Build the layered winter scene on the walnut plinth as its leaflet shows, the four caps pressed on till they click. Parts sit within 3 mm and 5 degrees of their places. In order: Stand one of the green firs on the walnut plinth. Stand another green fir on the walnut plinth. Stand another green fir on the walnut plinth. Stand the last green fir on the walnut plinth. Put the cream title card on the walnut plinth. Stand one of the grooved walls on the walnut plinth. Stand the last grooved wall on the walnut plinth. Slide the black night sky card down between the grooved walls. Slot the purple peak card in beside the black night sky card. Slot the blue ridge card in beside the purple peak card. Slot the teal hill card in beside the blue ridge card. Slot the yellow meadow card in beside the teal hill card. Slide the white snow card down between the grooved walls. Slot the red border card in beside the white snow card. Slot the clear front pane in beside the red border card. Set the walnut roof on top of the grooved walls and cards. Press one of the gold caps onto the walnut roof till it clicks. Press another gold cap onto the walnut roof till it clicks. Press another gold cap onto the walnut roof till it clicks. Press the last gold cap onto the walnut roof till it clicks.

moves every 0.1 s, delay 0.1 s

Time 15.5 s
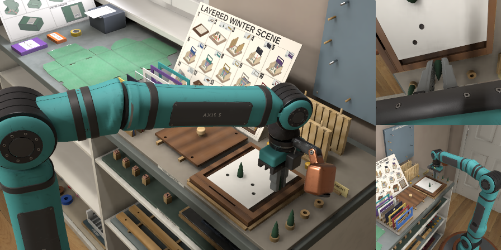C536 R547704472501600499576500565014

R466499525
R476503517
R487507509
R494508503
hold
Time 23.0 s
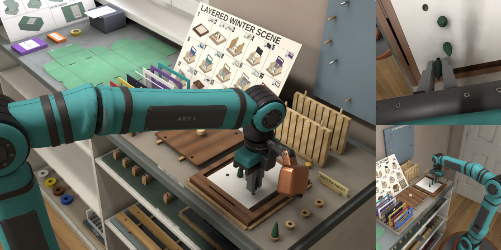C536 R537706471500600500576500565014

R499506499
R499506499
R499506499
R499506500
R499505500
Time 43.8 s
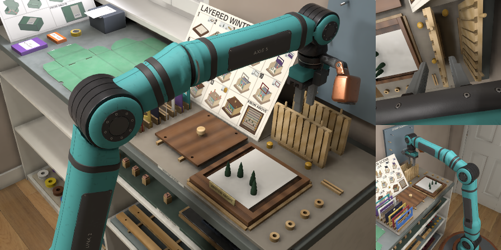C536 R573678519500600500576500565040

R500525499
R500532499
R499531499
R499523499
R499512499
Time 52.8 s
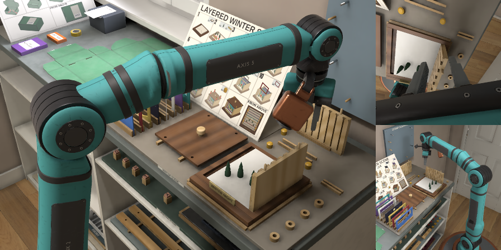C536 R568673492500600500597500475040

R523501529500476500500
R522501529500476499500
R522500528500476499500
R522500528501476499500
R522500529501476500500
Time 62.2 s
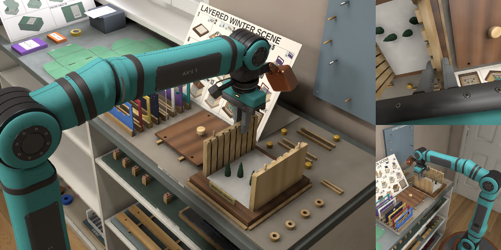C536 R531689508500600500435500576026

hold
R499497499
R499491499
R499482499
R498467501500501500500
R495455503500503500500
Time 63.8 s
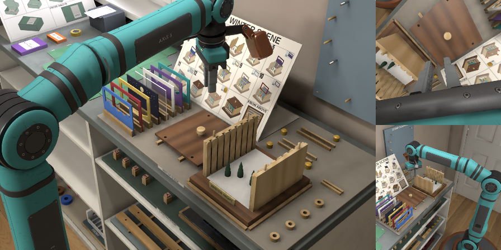C536 R508669529500600500479500598022

R461509532500523500500
R461510532500523500500
R461510532500523501500
R461509531500524501500
R461509531500524501500
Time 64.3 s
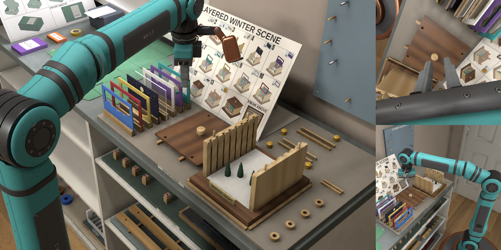C536 R491674543500600500514500599022

R461509532500523500500
R461509532501523500500
R462509532501523500500
R462509531501523501500
R462510531500523501500
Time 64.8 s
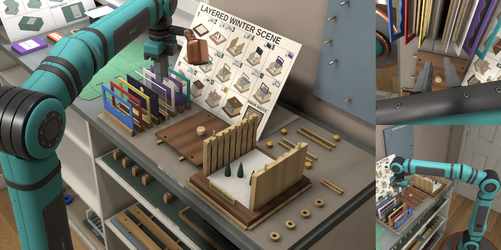C536 R476677556501600500545500589022

R463510530500522501500
R465509528500521501500
R471509524501517501500
R477508518501513501500
R486509511501508500500
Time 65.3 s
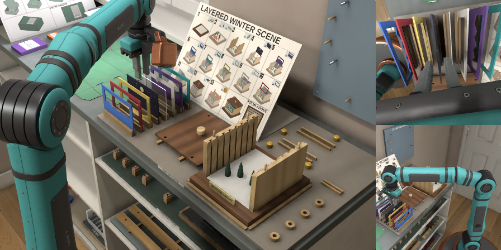C536 R460683570500600500572500569022

R492509505500504500500
hold
hold
hold
R500507499
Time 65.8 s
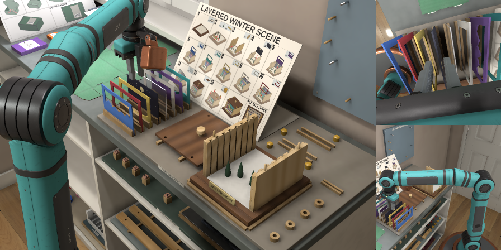C536 R458686572500600500576500565022

R501515500
R501520500
R500518499
R500511498
hold
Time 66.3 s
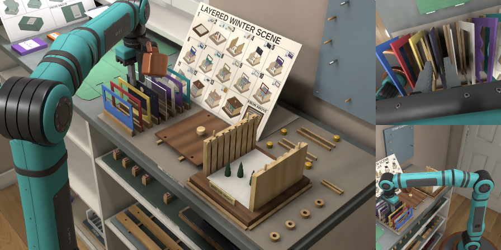C536 R458692572500600500576500565022

hold
hold
R499499499500500500478
hold
hold
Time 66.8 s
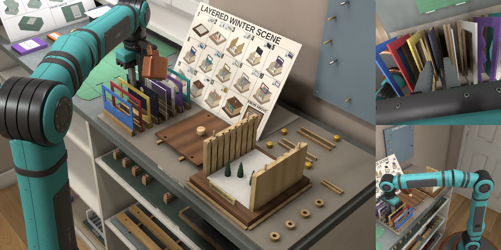C536 R458693572500600500576500565009

hold
R500494499
R499488499
R500474498
R501459497
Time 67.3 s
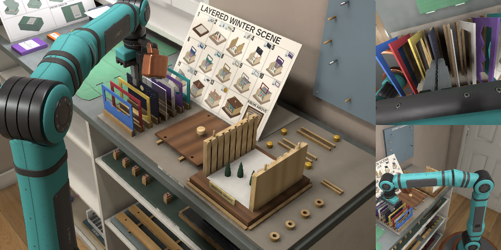C536 R458691572500600500576500565002

R508447493
R517441486
R529445477
R540455468
R548467462
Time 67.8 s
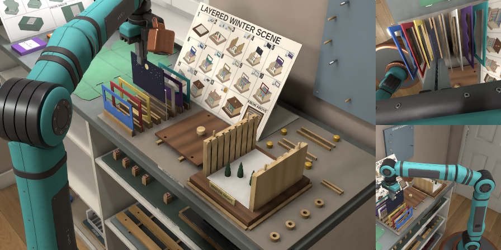C536 R465670567500600500576500565002

R552477459
R554483457
R556487456
R557488455
R557488455
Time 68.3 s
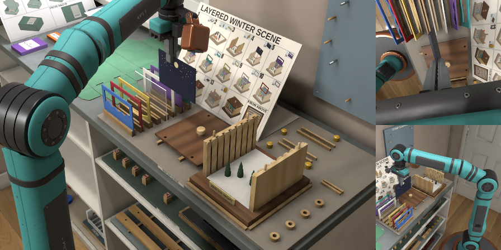C536 R490660548499600500576501565002

R556488455
R556488456
R556488456
R557488456
R557488455
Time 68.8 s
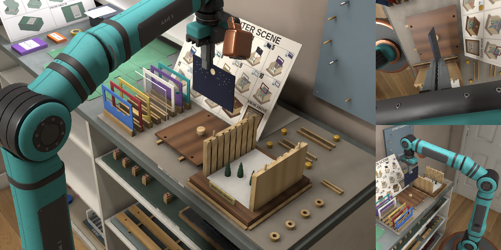C536 R514655530499600500576501565002

R557488455
R556489455
R556490456
R553493459
R548497463
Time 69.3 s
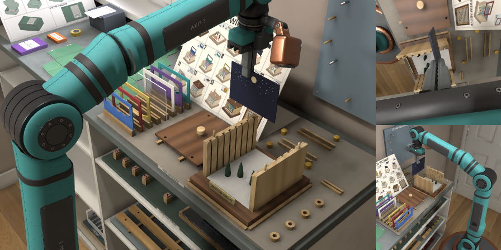C536 R539651512499600500576501565002

R537503471
R524508481
R512508490
R504505496
hold
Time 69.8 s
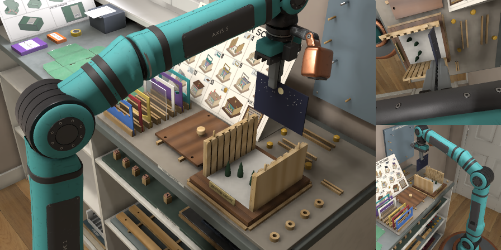C536 R549653504500600500576500565002

hold
hold
R499505499
R499512500
R499520500
R499526500
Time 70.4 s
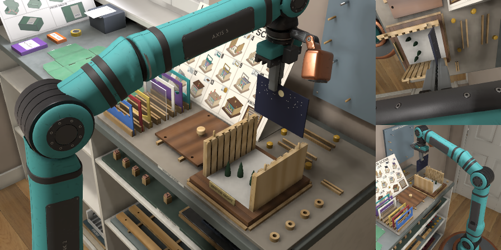C536 R549656504500600500576501565002

R499532499
R499538499
R499545499
R499549499
R499547499
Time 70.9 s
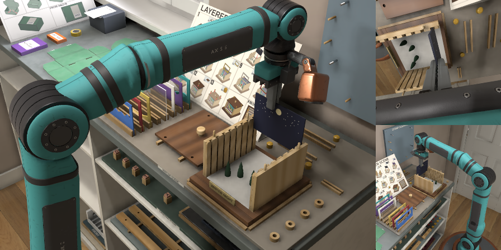C536 R549673504500600500576501565002

R499539499
R499528499
R499518499
R499510499
hold
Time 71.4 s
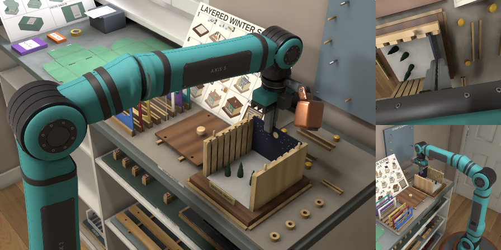C536 R549687504500600500576500565002

R499500500
hold
hold
R499499499500500500510
hold
hold
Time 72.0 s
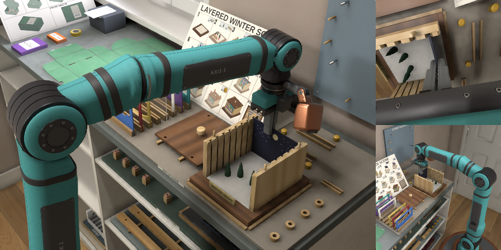C536 R549688504500600500576500565003

hold
R499495500
R499489500
R497479502
R493467507
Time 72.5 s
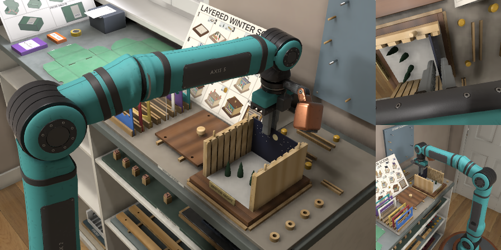C536 R549686504500600499576501565012

R484463517
R473467529
R464478539500500500510
R458489546
R456498549
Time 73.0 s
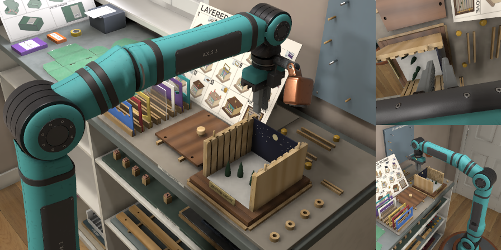C536 R540674514500600499576500565022

R455503550
R455505550
R455506549
R455506549
R455507549
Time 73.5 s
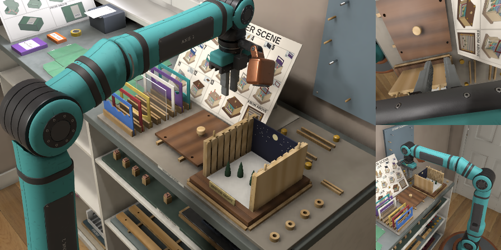C536 R521675536500600499576500565022

R455507550
R455507550
R455507550
R455506549
R455506549
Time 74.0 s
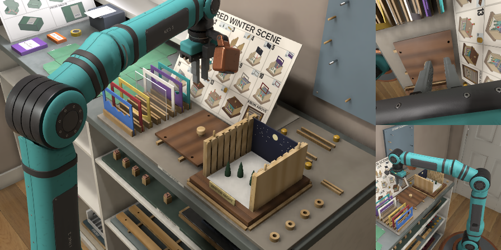C536 R502678558500600499576500565022

R455507549
R456507549
R458507547
R463507542
R469507534
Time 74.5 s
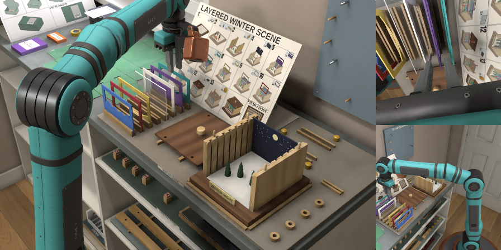C536 R483682579500600499576500565022

R477508524
R486509513
R494507505
R498504501
hold
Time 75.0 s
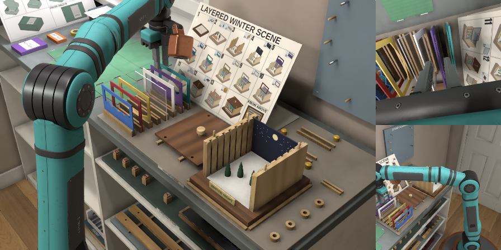C536 R476685587500600499576500565022

hold
hold
hold
R500506498
R500514498
R500519498
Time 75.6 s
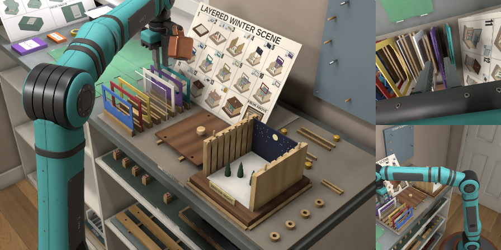C536 R476687588500600500576500565022

R499518498
R499511499501501500500
hold
R500500499
hold
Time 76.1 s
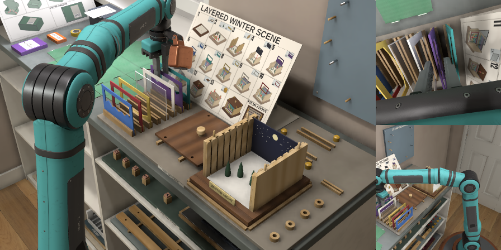C536 R476693587500600500576500565022

R500499499500500500478
hold
hold
hold
R499497498
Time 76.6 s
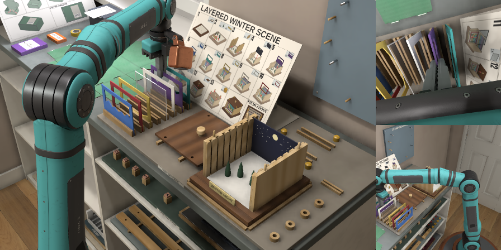C536 R476693588500600500576500565002

R499491498
R500482498
R501466498
R503453495
R509443487
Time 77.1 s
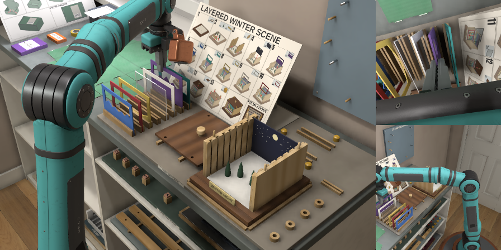C536 R476686587500600500576500565002

R516441477
R526448465
R533458456
R539470449
R541478446
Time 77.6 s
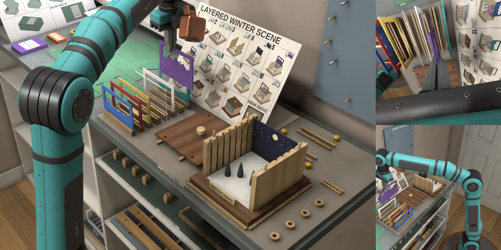C536 R487664573499600500576500565002

R542483444
R543485444
R543486443
R543486443
R543486443
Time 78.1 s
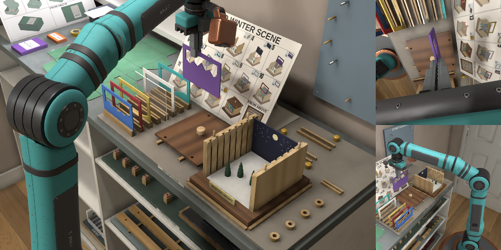C536 R506657549499600501576500565002

R543486443499500499500
R544486443
R544486444
R544486443
R543486443
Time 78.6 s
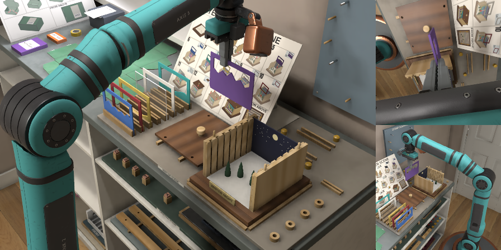C536 R525651526499600500576501565002

R543488443
R542491445
R538499450
R531508459
R520514473
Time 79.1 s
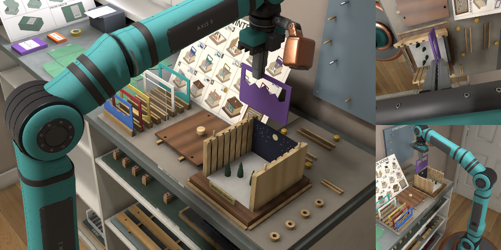C536 R541649505499600500576500565002

R510515485
R503510494
hold
R500501499
hold
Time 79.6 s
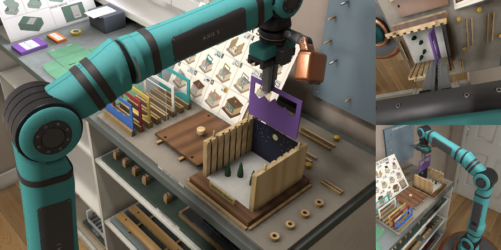C536 R545654500500600500576500565002

hold
hold
R499505500
R499512500
R499520500
R499525500
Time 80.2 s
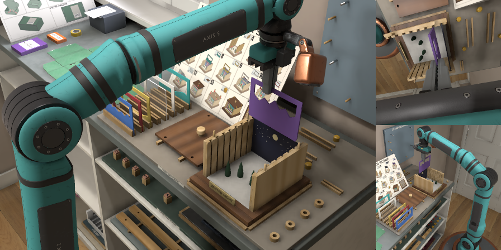C536 R545656500500600500576500565002

R499532499
R499538499
R499545499
R499549499
R499547499
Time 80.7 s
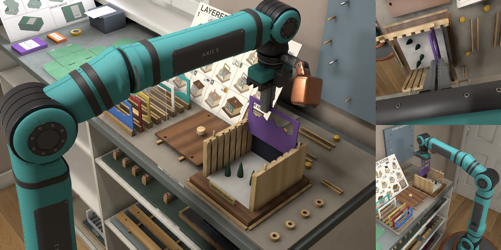C536 R545672500500600500576500565002

R499539499
R499528499
R499518500
R499509500
hold
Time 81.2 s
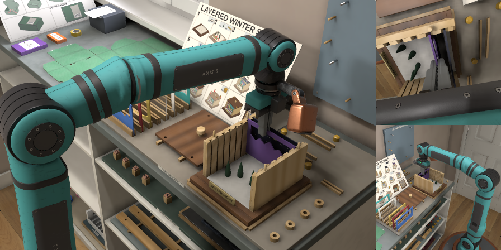C536 R545687500500600500576500565002

R499500499
hold
hold
R499499499500500500510
hold
hold
